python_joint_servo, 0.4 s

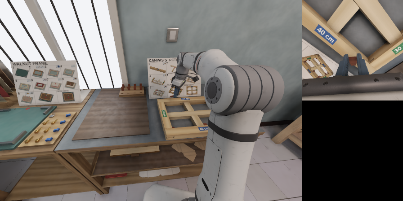R joints -10 18 84 3 77 124, 587 104 95, 3 6 -100, -91 42 0, 19. Torso joints 255. Base. Camera 10 166 461, 79 15 -60, 18 -98 0
arm.servo_j([-0.175, 0.311, 1.458, 0.052, 1.337, 2.166])
arm.gripper.move(0.019)
torso.move(0.255)
base.move(0.000, 0.000, 0.000)

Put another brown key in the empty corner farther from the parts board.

arm.servo_j([0.049, 0.167, 1.686, 0.199, 1.049, 2.409])
arm.gripper.move(0.017)
